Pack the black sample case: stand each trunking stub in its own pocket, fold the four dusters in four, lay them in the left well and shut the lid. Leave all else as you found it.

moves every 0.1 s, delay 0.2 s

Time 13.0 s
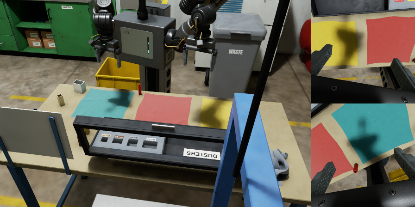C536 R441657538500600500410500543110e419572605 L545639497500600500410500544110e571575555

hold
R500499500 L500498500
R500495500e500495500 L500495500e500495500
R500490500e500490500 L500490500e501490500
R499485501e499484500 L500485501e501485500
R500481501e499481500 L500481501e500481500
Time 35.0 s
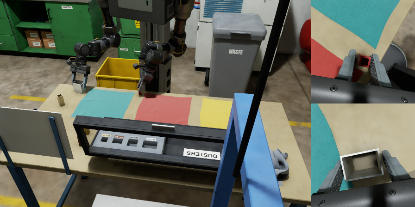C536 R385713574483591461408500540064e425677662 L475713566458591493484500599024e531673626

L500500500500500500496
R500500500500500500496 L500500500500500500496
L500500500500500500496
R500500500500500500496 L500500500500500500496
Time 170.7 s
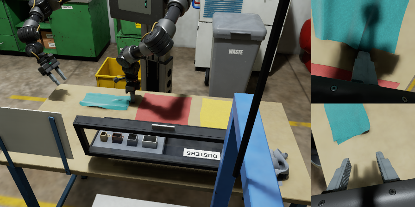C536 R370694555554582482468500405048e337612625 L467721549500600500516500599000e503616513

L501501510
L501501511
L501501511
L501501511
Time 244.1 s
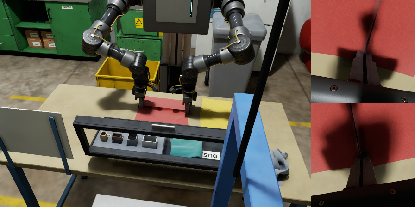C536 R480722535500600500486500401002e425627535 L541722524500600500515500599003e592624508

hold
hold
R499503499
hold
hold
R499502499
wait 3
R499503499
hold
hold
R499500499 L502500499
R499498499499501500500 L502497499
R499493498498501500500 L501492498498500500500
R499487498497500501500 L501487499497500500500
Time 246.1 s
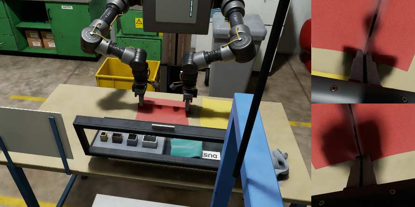C536 R480715533500600494485494401002e424623534 L541715523499600494515506599003e592619507

R497477487491500502500e508474489 L499478487491500501500
R497477487490500502500e509474489 L498477487490500501500e490475494
R497478485490500502500e510472489 L498478485490500501500e487470494
R496479483491500502500e509474491 L498479483491500501500e490472496
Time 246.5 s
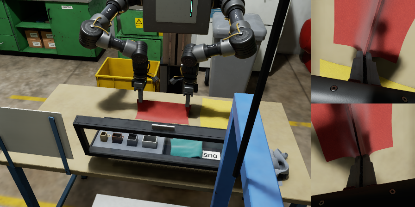C536 R479706528498598481485481403002e427612530 L540706518497598482515518597003e590612505

R496482481493501502500 L498482480493500501500
R496484478494500502500 L497484478494500500500
R496485475494500501500 L497485476494500500500
R495485475495500501500 L497484475494500500500
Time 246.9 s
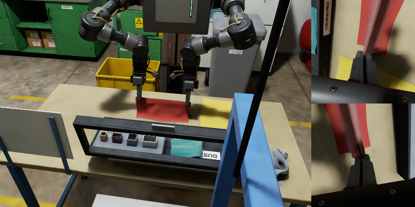C536 R478698521496595471485470406002e429603527 L539698510495596471514529595003e588602503

R495485476495500501500 L497485476495500501500
R495486478495500501500 L497486478495500501500
R497489483496500501500 L498490483496500500500
R498493489497500501500 L499494488497500500500
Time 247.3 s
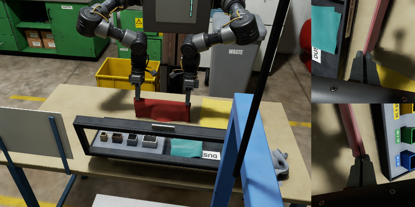C536 R476692511495593464486464408002e427599528 L538692501494593464514536592003e590598503

R498497495 L500497494
hold
hold
hold
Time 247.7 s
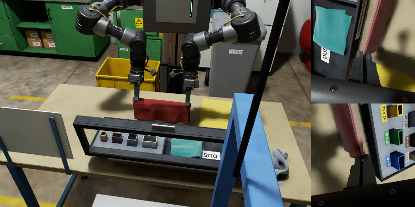C536 R476690508495592461486461409002e426597528 L537690497494592462514539591003e590596503

hold
hold
hold
hold
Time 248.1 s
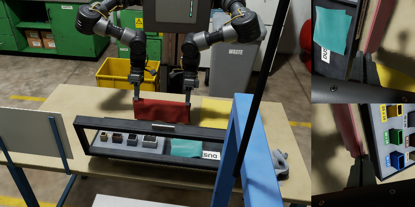C536 R476690508495592461486461409002e426597528 L537690497494592462514539591003e590596503

hold
hold
hold
hold
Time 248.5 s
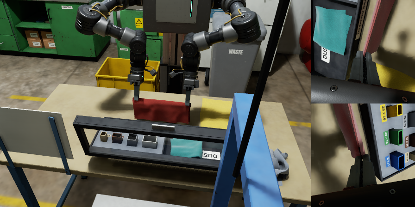C536 R476690508495592461486461409002e426597528 L537690497494592462514539591003e590596503

hold
hold
hold
hold
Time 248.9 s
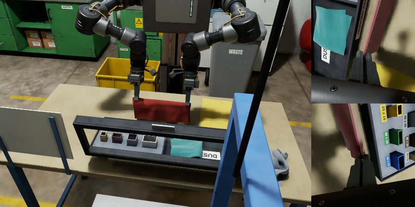C536 R476690508495592461486461409002e426597528 L537690497494592462514539591003e590596503

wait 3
R500503504 L501503504
R501505508499500501500 L502505508499500500500
R501508512498500501500e510506497 L503508512498500500500e491504502
R502509515497500501500e514501494 L503509515497500500500e483500501
R502510518e519499494 L503510518e480498502
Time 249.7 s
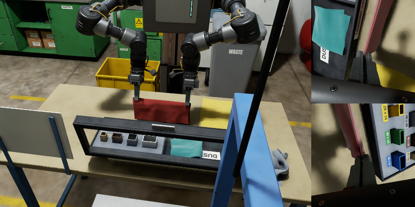C536 R476691510494592460486460409002e428599527 L537691499493592461514540591003e589598503

R502509519498500501500e520502493 L504509519498500500500e481502503
R502509519498500500500e519506495 L504509518498500500500e483507503
R503509518498501500500e520509495 L504509518498500500500e482509504
R503509518498501501500e527506493 L504509518498500500500e475504505
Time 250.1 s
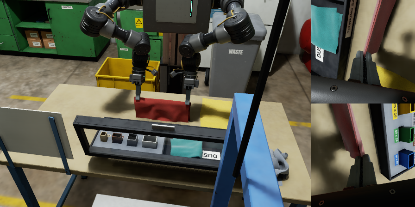C536 R477695517494590457486457411002e435600525 L538695506493590457514543589003e581598503

R502508518498500501500e534501493 L503509518498500500500e471500506
R502510518498500501500e534505493 L503510518
R502510517e534505495 L504510518499499499500
R502512516e535506497 L504512517499499499500
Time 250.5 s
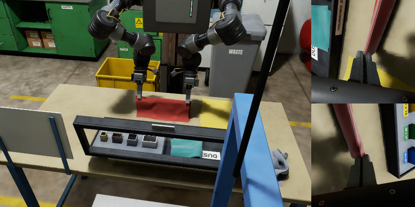C536 R478699524494589454486454412002e447602522 L540699514492589455514546588003e572600505

R502513515e531511498 L503514516e478511509
R502514515e525516500 L503514515e481510508
R502514515e522518503 L503514514
R501515514e519520504 L502515514
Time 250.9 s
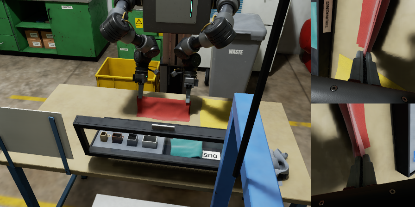C536 R480704531494588454486453413002e459606521 L541704521493589454513546588003e563605508

R501516512e515520505 L502516512
R501518510e510521506 L503517510
R501518508e505520506 L503518508
R500515507e501517505 L502516506
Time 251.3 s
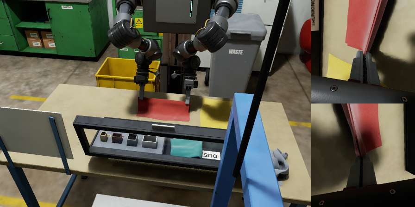C536 R480710536493588454486453413002e465614523 L541710526493589454513547587003e559613511

R500511505 L501511504
R499506502 L500506502
L501502501
hold
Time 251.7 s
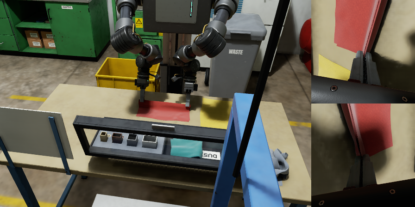C536 R481716539493589454486453413002e465619524 L542716528493588454513547587003e559618512

hold
R500499501 L501499501
R500499503500500501510 L501499502500500500507
R500498504500500501508 L501498504
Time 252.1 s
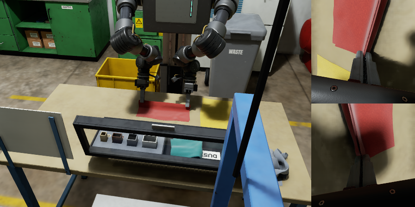C536 R481716539494589454486454413002e465620524 L542716529493588454513547588003e559618513

R500497504500500500515 L501497505500500500518
R501497504 L501497504501500500500
R501497503501500500516 L501497503501500499507
R501496503e505495498 L500496503501500499500
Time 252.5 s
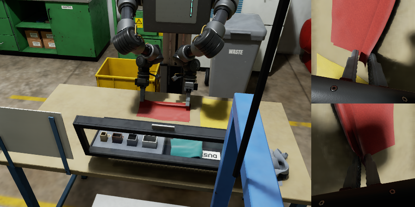C536 R481715541493589454486454413011e468620524 L542715530493589454513546588021e557618513

R501493503502500500500e506490498 L500494504502500500500
R501491505503500499500e504486497 L501491505503500500500
R501488506504500499504e498485497 L501488505504500499504
R501487506504500499500 L501486506504500499500
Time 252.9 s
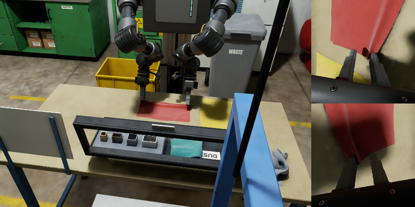C536 R481713542494590457486456411026e470616523 L543713532493590457514544589026e557616513

R501487506504500500500 L501487506504500499500
R500489505504500500500 L500489505503500499500
R501492504 L500492504503500500500
hold
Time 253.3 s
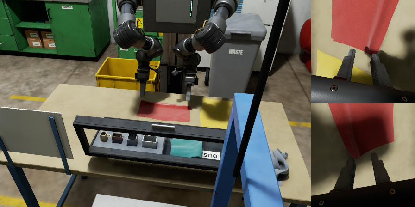C536 R481708544494592462486461409030e468611522 L543708534495592462514539591030e558610511

R500499501501500500500
hold
hold
R500500500 L500500500
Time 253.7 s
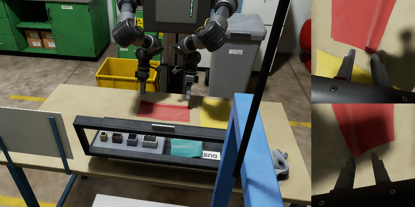C536 R481707545494593463486463408030e467610522 L543706535494593463514537592030e559609510

R500499500500500500503 L500500500500501499503
R498499500 L499500499501503498500
R495499499501500499504 L495499498502506497505
R492499498503500499500 L493499497504510496500
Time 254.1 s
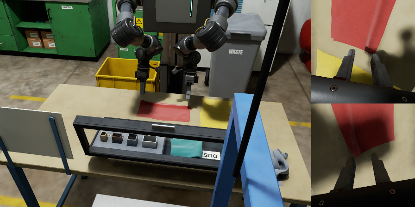C536 R481706545494593463486463408034e467609522 L543707534495593464517536592036e559609510

R490498498503500500500 L491499497505513495503
R488497498503500500500 L490499496505514494500
R489497498503500499504 L490499496505515494503
R489497498504500499500 L491499496505515494500
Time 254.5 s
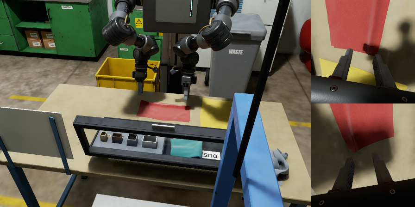C536 R477706544495594467485467407034e455607522 L539706533496595470534529589039e565607508

R489498499504500499500 L490499496505515494503
R489497499504500499500e464497509 L490499496505515493500e500491499
R489497498503500499505e464500511 L491499496505515493503e497490499
R488497498503500499500e464500513 L491499496505514494500
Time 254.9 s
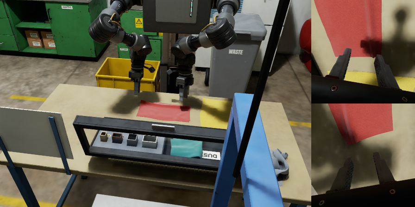C536 R473705543496596472485472405038e439605524 L536706531500598478555519581045e567604507

R488498498503500500500e467500511 L491499496506514494500
R489497498504500500500 L491499496506515494500
R490497499504500499504 L491499496505515494505
R490497498503500499500e473499513 L490500496504515495500
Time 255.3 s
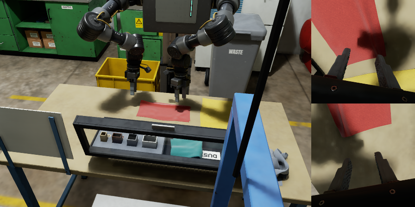C536 R468703542496597477485476404043e426605529 L532706529505599486572507569048e565601507

R489498499503500499500e474502515 L489501496504516497500
R489499499503500499500e477499513 L488503496503516499500
R490499499503500499505 L487504497503516500505
R491499499503500500500 L487505497503516500500
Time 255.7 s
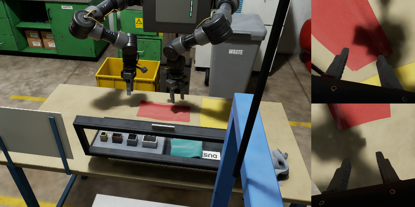C536 R463703542498598481485481403047e415604534 L527706528507599490586499551053e562600508

R490499499502500500500 L487505497503516501500e499506501
R490499499502500500500 L487506497503517501500
R489499499503500499504 L487505497503517501505e500507501
R490499499503500499500 L487505498502516501500e501511501
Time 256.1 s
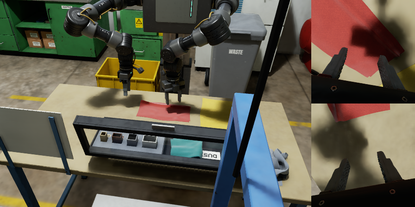C536 R459702541498599485485485402052e409603538 L522708526504600493596498529058e561602508

R489499499503500500500 L487505497502516501500e501511501
R490499499503500500500 L487506497503516501500
R491498499503500499504 L487506497503517501504
R491499499503501499500 L488506497503516501500e499509502
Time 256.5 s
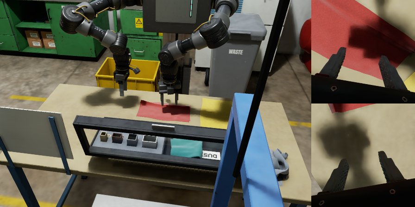C536 R455702541499599489485489402056e403601542 L516711525502600496600498505063e560605509

R491499499502500500500 L489507498502513501500e501513502
R492499499502500500500 L493511499502510500500e499513503
R494499499502500500500 L496514499501507500500
R496500499502500500500 L498516499
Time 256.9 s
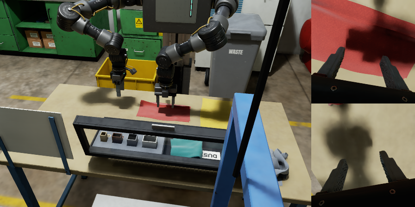C536 R451702540499600493485493401060e400600545 L512714524501600500599499486067e559610510

R497500499 L499515500e503516503
R498500499 L500511500e504518503
L501507500e504513502
hold
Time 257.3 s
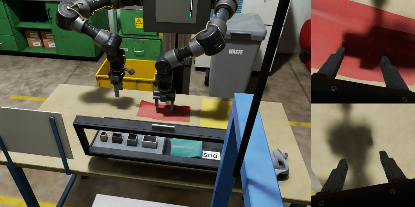C536 R450701540499600495485494401060e398599546 L511720524501600500599499483067e559616512

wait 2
L500500501
L500501501
L500503500
L500503500
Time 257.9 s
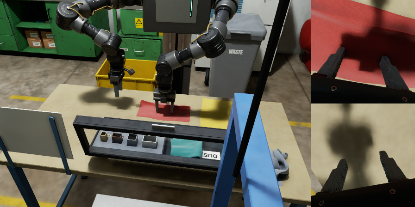C536 R450702540499600495485494401060e398599546 L511721524501600500599499483067e560618512

L500503500
L500503500
L501503501500500500495
hold
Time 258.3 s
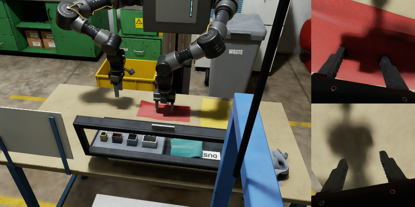C536 R450701540499600494485494401060e398599546 L511722524500600500599500483066e560618512

L500503500
hold
hold
hold
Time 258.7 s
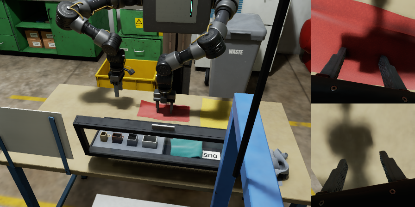C536 R450701540499600494485494401060e398599546 L511722524500600500599500483061e560618512

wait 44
L501503500500500500495
hold
L501503500500500500495
hold
L500503500500500500497
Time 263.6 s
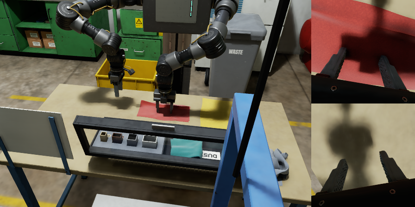C536 R450701540499600494485494401060e398599546 L511722524500600500599500483057e560618512

hold
L501503500500500500496
hold
L501503500500500499497
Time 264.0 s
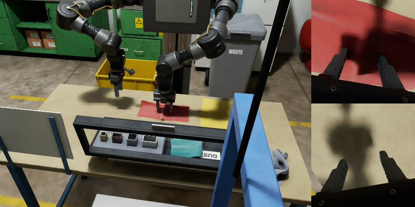C536 R450701540499600494485494401060e398599546 L511722524500600500598500483053e560618512

hold
hold
hold
L501503500500500500496
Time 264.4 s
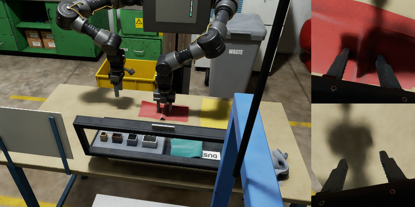C536 R450701540499600494485494401060e398599546 L511722524500600500598500483050e560618512

hold
hold
hold
L501503500500499500495
hold
